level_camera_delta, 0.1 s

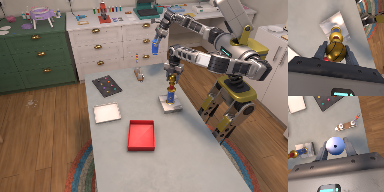R 80 677 1401, -42 90 -10, -23 0 97, 44. L 180 778 1096, 0 100 0, 88 0 -48, 51. Base. Camera 1787, 0 64 77, 100 0 0

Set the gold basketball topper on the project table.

R500500500500500500490 L500499499500447500490 B500500500
